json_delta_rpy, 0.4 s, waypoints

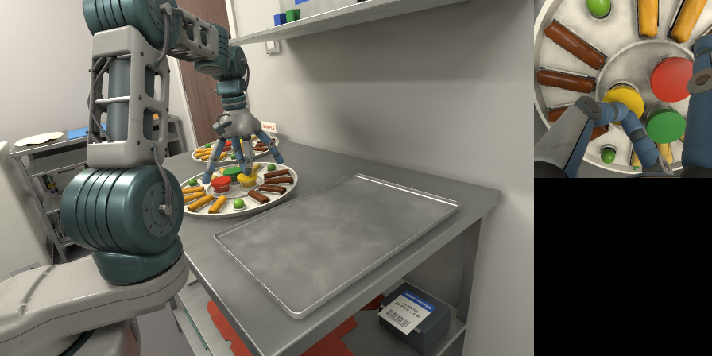R 527 193 58, 1 1 -100, 16 99 1, 0, tips 0 -5 156, 108 0 151, 0 8 156, -98 0 155. Base. Camera 187 -472 320, 48 80 -37, 82 -56 -14

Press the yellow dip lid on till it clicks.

{"arm": {"position": {"x": -4.9, "y": -10.0, "z": 32.3}, "rotation": {"roll": -0.6, "pitch": 0.6, "yaw": 0.0}, "grip": 0.23, "thumb": {"thumb_x": 0.0, "thumb_y": -27.7, "thumb_z": 2.0}, "index": {"index_x": 12.2, "index_y": 0.0, "index_z": -10.1}, "middle": {"middle_x": 0.0, "middle_y": 22.9, "middle_z": 0.8}, "ring": {"ring_x": -17.6, "ring_y": 0.0, "ring_z": -10.9}}}
